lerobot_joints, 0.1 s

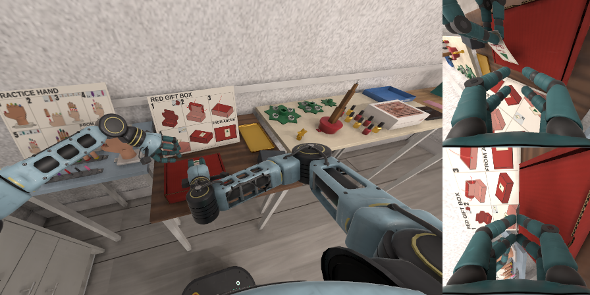R joints 67 24 -96 123 3 -99 -84, 478 -19 141, 87 -1 -49, -49 0 -87, 0, tips 19 -5 131, 19 6 131, -19 6 130, -19 -6 130. L joints 78 39 -81 84 110 -61 -56, 548 56 157, 5 -65 -76, 5 76 -65, 17, tips 19 17 131, 19 -17 131, -19 -17 131, -19 17 131. Torso joints 685. Base. Head -15 46. Camera 133 -19 586, 67 -18 -72, -26 -97 0
{"right_j1.pos": 66.8, "right_j2.pos": 23.9, "right_j3.pos": -95.9, "right_j4.pos": 122.7, "right_j5.pos": 3.3, "right_j6.pos": -98.7, "right_j7.pos": -84.0, "right_grip.pos": 0, "right_thumb_x.pos": 18.7, "right_thumb_y.pos": -5.4, "right_thumb_z.pos": 131.0, "right_index_x.pos": 18.6, "right_index_y.pos": 6.2, "right_index_z.pos": 131.1, "right_middle_x.pos": -18.6, "right_middle_y.pos": 5.7, "right_middle_z.pos": 130.1, "right_ring_x.pos": -18.6, "right_ring_y.pos": -6.2, "right_ring_z.pos": 130.3, "left_j1.pos": 77.8, "left_j2.pos": 39.4, "left_j3.pos": -80.7, "left_j4.pos": 84.1, "left_j5.pos": 109.9, "left_j6.pos": -61.4, "left_j7.pos": -55.6, "left_grip.pos": 16, "left_thumb_x.pos": 18.6, "left_thumb_y.pos": 16.8, "left_thumb_z.pos": 131.4, "left_index_x.pos": 18.6, "left_index_y.pos": -16.8, "left_index_z.pos": 131.1, "left_middle_x.pos": -18.6, "left_middle_y.pos": -17.0, "left_middle_z.pos": 130.9, "left_ring_x.pos": -18.6, "left_ring_y.pos": 16.9, "left_ring_z.pos": 131.0, "t1.pos": 684.9, "forward.pos": 0.0, "left.pos": 0.0, "turn_left.pos": 0.0, "pan.pos": -14.8, "tilt.pos": 45.7}

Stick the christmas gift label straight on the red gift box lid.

{"right_j1.pos": 66.4, "right_j2.pos": 20.8, "right_j3.pos": -95.2, "right_j4.pos": 120.2, "right_j5.pos": 4.3, "right_j6.pos": -99.1, "right_j7.pos": -84.1, "right_grip.pos": 0, "right_thumb_x.pos": 18.7, "right_thumb_y.pos": 4.3, "right_thumb_z.pos": 126.4, "right_index_x.pos": 18.6, "right_index_y.pos": -7.4, "right_index_z.pos": 124.5, "right_middle_x.pos": -18.6, "right_middle_y.pos": -4.8, "right_middle_z.pos": 124.7, "right_ring_x.pos": -18.6, "right_ring_y.pos": 4.3, "right_ring_z.pos": 125.3, "left_j1.pos": 77.7, "left_j2.pos": 39.4, "left_j3.pos": -80.7, "left_j4.pos": 84.1, "left_j5.pos": 109.9, "left_j6.pos": -61.4, "left_j7.pos": -55.6, "left_grip.pos": 16, "left_thumb_x.pos": 18.6, "left_thumb_y.pos": 17.0, "left_thumb_z.pos": 131.5, "left_index_x.pos": 18.6, "left_index_y.pos": -17.2, "left_index_z.pos": 131.2, "left_middle_x.pos": -18.6, "left_middle_y.pos": -17.3, "left_middle_z.pos": 131.0, "left_ring_x.pos": -18.6, "left_ring_y.pos": 17.0, "left_ring_z.pos": 131.4, "t1.pos": 684.9, "forward.pos": 0.0, "left.pos": 0.0, "turn_left.pos": 0.0, "pan.pos": -14.7, "tilt.pos": 45.7}
